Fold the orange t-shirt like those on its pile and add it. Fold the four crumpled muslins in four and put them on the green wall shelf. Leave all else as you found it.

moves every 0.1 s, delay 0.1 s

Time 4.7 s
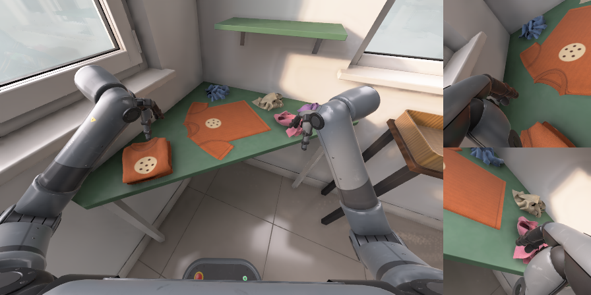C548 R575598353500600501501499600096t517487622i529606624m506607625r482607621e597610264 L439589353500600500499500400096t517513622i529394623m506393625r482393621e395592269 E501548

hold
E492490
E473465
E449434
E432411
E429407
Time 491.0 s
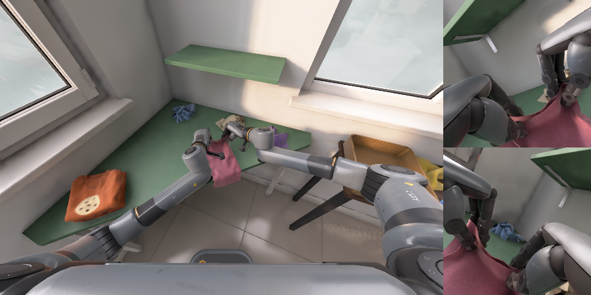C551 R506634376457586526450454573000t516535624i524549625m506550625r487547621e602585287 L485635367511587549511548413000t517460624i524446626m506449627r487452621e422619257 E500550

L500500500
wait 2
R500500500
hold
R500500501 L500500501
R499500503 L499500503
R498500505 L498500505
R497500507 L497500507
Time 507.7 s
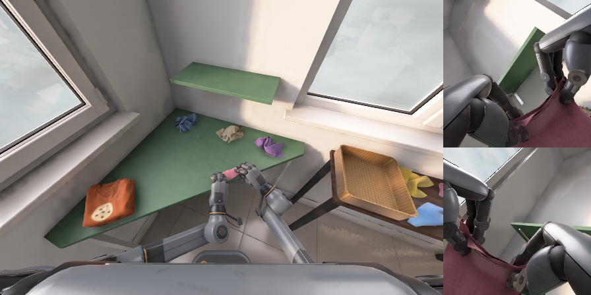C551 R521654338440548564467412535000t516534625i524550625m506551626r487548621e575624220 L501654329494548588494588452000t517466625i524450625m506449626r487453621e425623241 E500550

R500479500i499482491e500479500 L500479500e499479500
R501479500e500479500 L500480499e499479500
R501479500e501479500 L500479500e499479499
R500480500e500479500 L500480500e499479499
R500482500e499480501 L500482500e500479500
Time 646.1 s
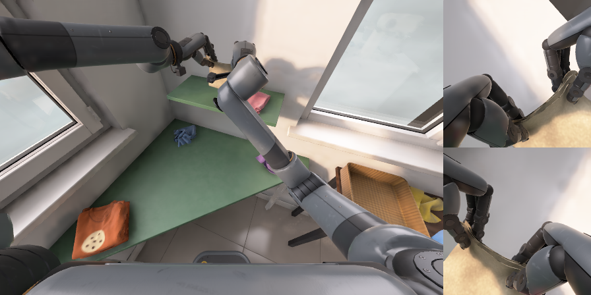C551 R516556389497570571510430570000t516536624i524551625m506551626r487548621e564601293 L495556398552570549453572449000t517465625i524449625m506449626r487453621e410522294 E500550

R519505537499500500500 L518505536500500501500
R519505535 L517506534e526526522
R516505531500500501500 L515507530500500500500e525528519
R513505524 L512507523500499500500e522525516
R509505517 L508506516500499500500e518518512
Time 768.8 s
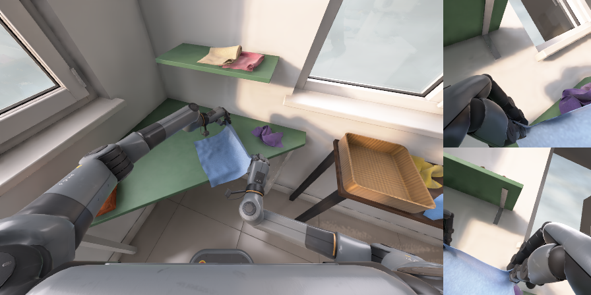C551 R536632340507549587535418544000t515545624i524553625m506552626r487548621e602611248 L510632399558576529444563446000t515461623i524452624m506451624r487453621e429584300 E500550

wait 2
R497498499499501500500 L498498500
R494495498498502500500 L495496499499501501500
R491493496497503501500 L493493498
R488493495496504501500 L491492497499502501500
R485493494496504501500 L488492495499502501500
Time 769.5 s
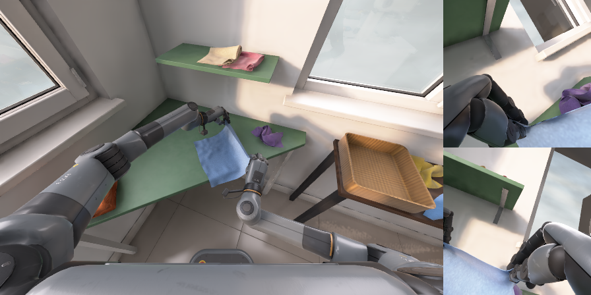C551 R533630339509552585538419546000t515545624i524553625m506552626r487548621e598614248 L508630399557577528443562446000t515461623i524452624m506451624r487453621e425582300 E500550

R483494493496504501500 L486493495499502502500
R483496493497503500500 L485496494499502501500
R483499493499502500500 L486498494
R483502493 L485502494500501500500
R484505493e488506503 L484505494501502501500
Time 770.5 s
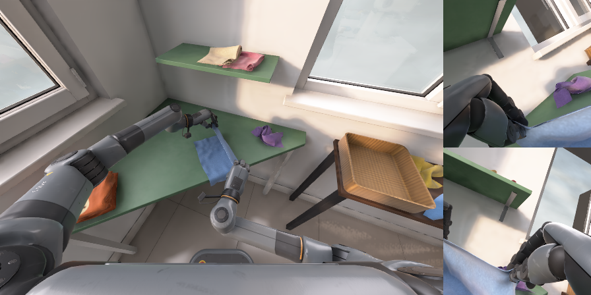C551 R515633332513556582541422547000t515545624i524553625m506552626r487548621e582622249 L491633392556579525438560449000t515461623i524452624m506451624r487453621e413585292 E500550

R486512494 L486512494501501500500
R486512494 L486512494501501500500e496506495
R487512494500500501500 L486512494501502499500
R487512494 L487513494
R487513494499500501500 L488514495501501500500
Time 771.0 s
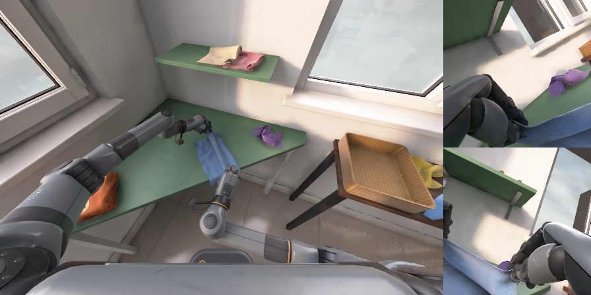C551 R508639328513557581542422547000t515545624i524553625m506552626r487548621e575624248 L483639388557578525437561452000t515461623i524452624m506451624r487453621e411589289 E500550

R487514495 L487514495501501500500
R487513495499500501500 L486513495
R487513494 L487514494
R487513494500500501500 L487512495
R488511494 L488511494
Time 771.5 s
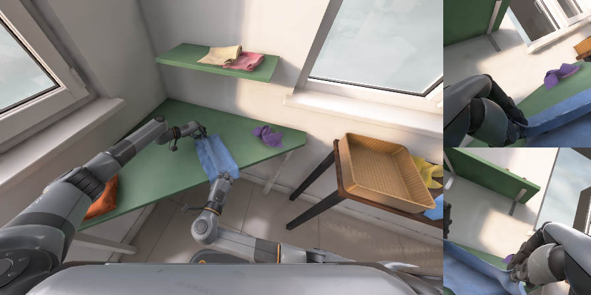C551 R501647325512558581543424548000t515545624i524553625m506552626r487548621e567626247 L476647385557578525437562453000t515461623i524452624m506451624r487453621e411593285 E500550

R489509495499499501500 L490508496
R491507496 L492507496
R494504497 L494505497
hold
hold
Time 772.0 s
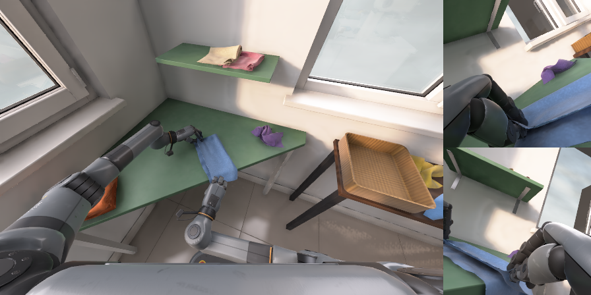C551 R496650323511558581543424549000t515545624i524553625m506552626r487548621e564626246 L471650383557578525437562453000t515461623i524452624m506451624r487453621e410594283 E500550

R500500500
hold
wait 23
R499500499 L499500500
R498500499 L497500499
R498500499 L496500499
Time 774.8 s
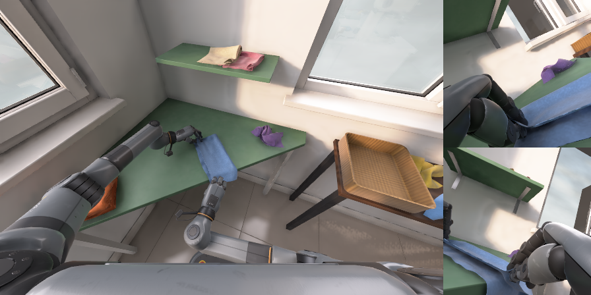C551 R495650323511558580543424549000t515545624i524553625m506552626r487548621e563626246 L471650383557578525437562453000t515461623i524452624m506451624r487453621e410594283 E500550

R498500499 L497500499
R498500499 L497500498
R498500499 L497500498
hold
L499500500
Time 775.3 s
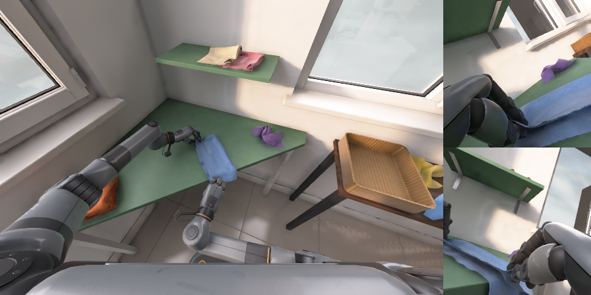C551 R494651323511558580543424549000t515545624i524553625m506552626r487548621e562626246 L470650382557578525437562453000t515461623i524452624m506451624r487453621e409594283 E500550

hold
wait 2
R500499500t505525489i499485493m500492495r500502501 L500499500t505475489i499513494m500506497r500498500
R499498500t503507496i500499498m500505500r499511502 L500498500t503492496i500499499m500494499r499493500e498496502
R499497500t501483501i501514500m500514499r498523502 L499498500t502511500i502482501m500484500r498482501
R499497500t501478500i502518500m500518499r498517500 L499497501t502518500i502478500m500480500r498481501
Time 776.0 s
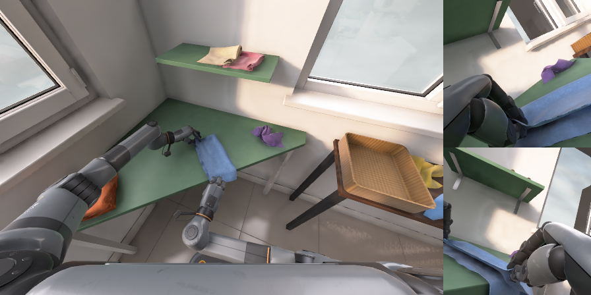C551 R494650323511558580543424549000t516544623i524557625m506558626r486558622e562626246 L469650382557578525437562453000t515461623i524447624m506445624r487445621e409593283 E500550

R498497500t502478499i502518499m500516498 L499497500t502521501i502478500m500483500r499486500
R497497500t501486499i501509499m500508499r499506499 L498497500t500512500i501488499m500490500r499492499
R496497499t500494500i500503500m500503500 L497498499t500504500i500496500r499494499
R495497499 L496498498
R494497499 L495497498
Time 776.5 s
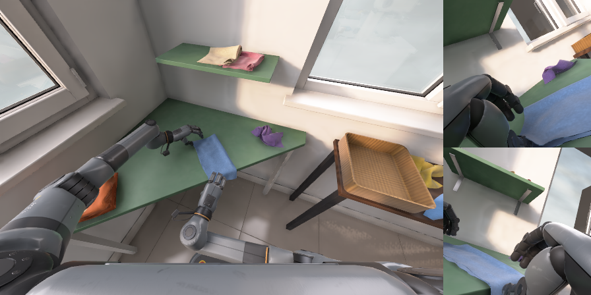C551 R492648323511558580543424549035t517521624i526573625m506573624r485572621e561626246 L468649382557578525437562453035t517479623i526427624m506428624r485428621e407593282 E500550

R494497498i500499500 L494497498
R493497498 L493498498
R493498497 L493499498
R492498497 L492498497
R491498497 L491498497
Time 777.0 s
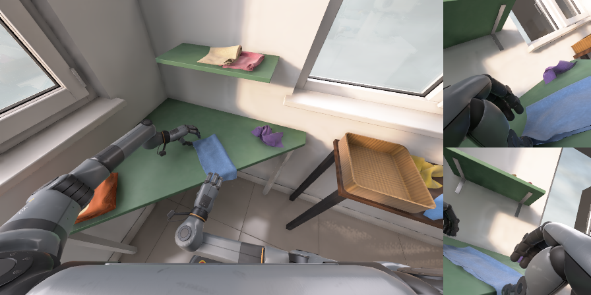C551 R488647321511558580543424549035t517521624i526572625m506573624r485572621e557626246 L464647381557578525437562453035t517479623i526427624m506427624r485427621e405592281 E500550

R490498496 L490498496
R489497496 L490498496
R488496496e490499503 L489497495
R488496495 L488496495
R487494495 L487494495
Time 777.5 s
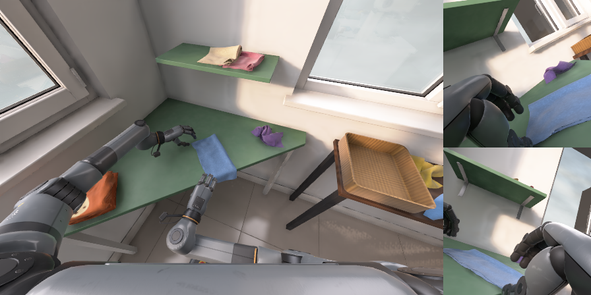C551 R482645319511558581543424549035t517521624i526572625m506573624r485572621e552626247 L458646379557578525437562453035t517479623i526427624m506427624r485427621e401591278 E500550

R487494495 L487494495
R492496496 L492496496
hold
hold
L500500501
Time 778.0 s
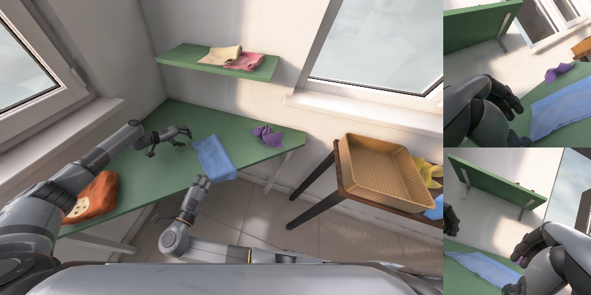C551 R479644318511558580543424549035t517521624i526572625m506573624r485572621e549626246 L455644377557578525437562453035t517479623i526427624m506427624r485427621e399590276 E500550

hold
Rt500497500i500503500m500502500r500503500 L499499499t500503500i500497500m500497500r500497500
R503498498500498500500t500492500i501508500m500508500r499509500 L499495496500498499500t500509500i501491500m500491500r499491500
R508495496500496499500t500487500i501513500m500513500r499512500 L497489493501496499500t500514500i501486500m500486500r499487500
R514493493501492498500t500485500i501515500m500515500r499515500 L494481489503493500500t500515500i501486500m500485500r499486500e481497476
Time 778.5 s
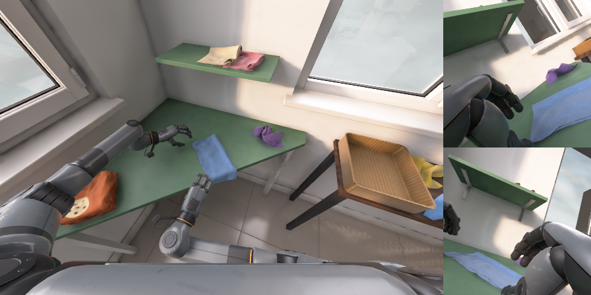C551 R480643317509558581541424550049t517514624i527580625m506580625r484580621e553626246 L454642376557577527439562452051t517487624i527419625m506419624r484419621e397590273 E500550

R517491491501490497500 L493476484504491500500r499490500
R521492490501488497500 L495475479504489499500e476493463
R523493492501487496500 L497477475505488498500m500499500e478493461
R525496496501486496500 L500485472505488498500
R526499499501487496500 L504492470505487499500
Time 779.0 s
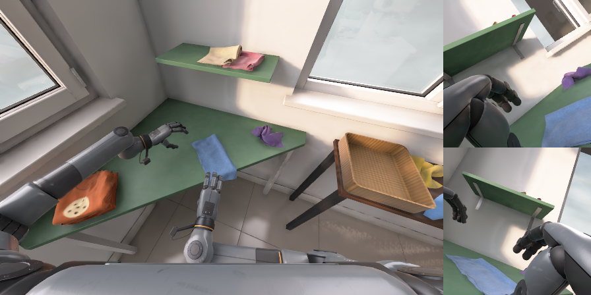C551 R491639313494557582524421557070t517504624i527590625m506590624r484590621e577624247 L452630365551574544450567445071t517497623i527410625m506410624r483409621e384585253 E500550

R527502501502488496500 L509496467506487499500
R527503501502488496500 L514497464506487499500
R528504502502488496500e543475510 L518498463506487499500
R528505503502489497500e539472511 L521498462506487499500
R526507503502489497500 L524499463506488499500
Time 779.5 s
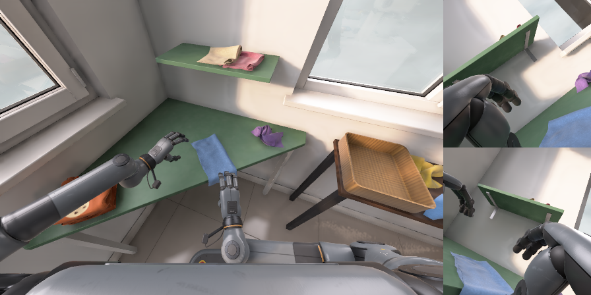C551 R505641314480556580505419558070t517503624i528590625m506590624r484590621e600612252 L459628346538568563465574442071t517497623i527410625m506410624r483409621e382585235 E500550

R523507503502489496500 L525499464506488499500e515526464
R519507503502489497500 L524500466506488499500e523533460
R515508503502489497500 L523501469505489499500e529533460
R512509503503488497500 L525505470505489500500e536533459
R510510504503488498500 L527509471505489500500e544531458
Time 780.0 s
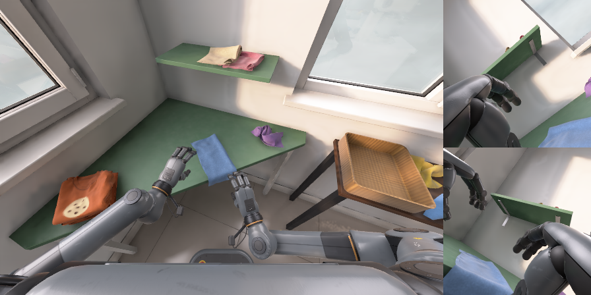C551 R515645316466554577487416553070t517503624i528590625m506590624r484590621e612599256 L472629329523560576478580444071t517497623i527410625m506410624r483409621e395601214 E500550

R510513504503488498500 L529514471505489500500e550528458
R509514503503488498500 L530518473505490500500e548521466
R508514503503488499500 L530521476505490501500
R506514504503489499500 L529523479504491501500
R504515505503490499500 L527525486504492500500
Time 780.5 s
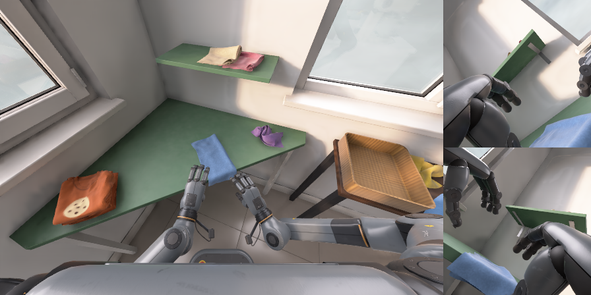C551 R519653318452551571474414544070t517503624i528590625m506590624r484590621e614593262 L486639315506554584489584447071t517497623i527410625m506410624r483409621e418612200 E500550

R502514505503491500500 L525525492504493500500
R500512506502492500500 L522527497503494501500
R499511507502493499500 L520529500502495501500
R497509507501494500500 L517529502502496501500
R496508507501496500500 L514527503501497501500
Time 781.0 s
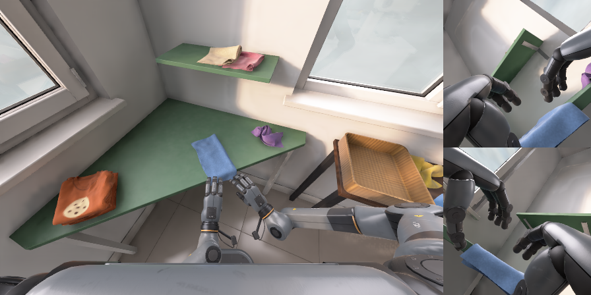C551 R519659321442548566468412536070t517503624i528590625m506590624r484590621e611593268 L497654314496548587493587451071t517497623i527410625m506410624r483409621e431620206 E500550

R496506506501497500500 L510522503500498500500
R498504504 L507515502500498500500
R499502502 L503508501
hold
hold
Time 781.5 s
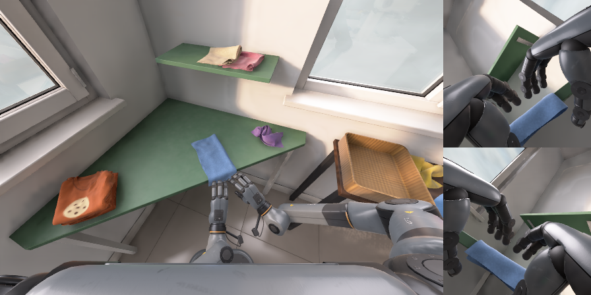C551 R517661323440548564467412534070t517503624i528590625m506590624r484590621e609594270 L501661315493548588495587452071t517497623i527410625m506410624r483409621e436623210 E500550

hold
R498500507t500497500i500503500m500503500r500504500 L497500507t500502500i500497500m500498500r500498500
R495500514t500496500i500504500m500504500 L495501515t500503500i500496500m500496500r500497500e497503510
R494500517500499500500 L495501518r500497500
R494500516 L495501517
R494500515 L495500516
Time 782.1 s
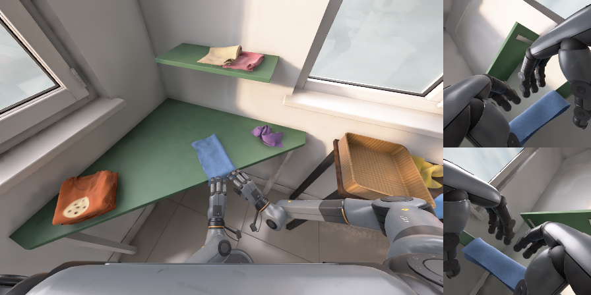C551 R516661328440548564467412534078t516500624i528594625m506594624r483594622e607595272 L499661320493548587495587452077t517500623i528407625m506406624r483407621e436624214 E500550

R494500515 L495500515
R494500516 L494500516
R493500517 L493500516
R494500517500500500500 L493500516
R494499515 L494499516
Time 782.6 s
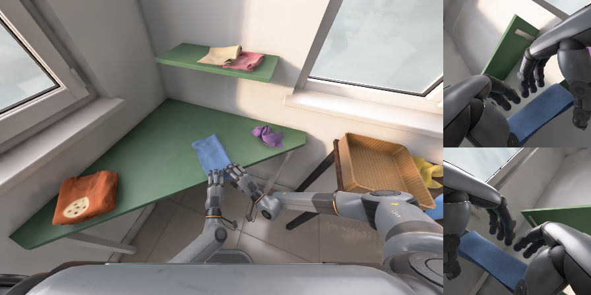C551 R512661337440548564467412534078t516499624i528594625m506594624r483594621e603596277 L495661329493548587495587452077t517500623i528406625m506406624r483406621e436625219 E500550

R495499512 L495499513
R496499509 L496499509
R498496505 L498496505
R499493502 L499493502
R500491500 L500491500
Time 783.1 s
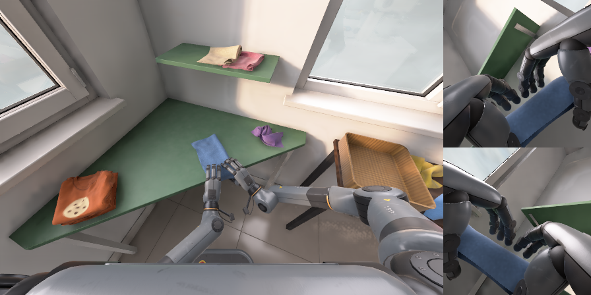C551 R510659342440548564467412534078t516499624i528594625m506594624r483594621e601595278 L493660334493548587495587452077t517500623i528406625m506406624r483406621e436625220 E500550

R501490500 L500489499
R501490498 L501490498
R502491496 L501491496e496499497
R502492494 L502492494
R502492494 L502492494
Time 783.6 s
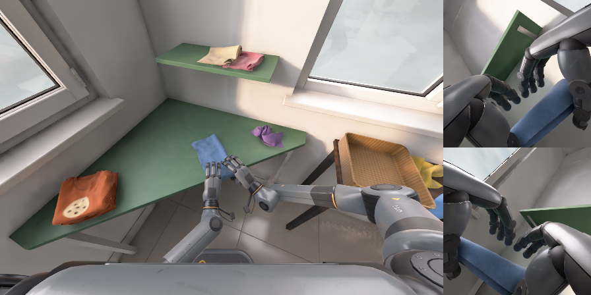C551 R510654341440548564467412535078t516499624i528594625m506594624r483594621e605592278 L494655333493548587495587452077t517500623i528406625m506406624r483406621e435624218 E500550

R501492496 L502492496
R501492498 L501492498
R501492499 L500492499
R500492499 L500492499
R500494500 L500495499
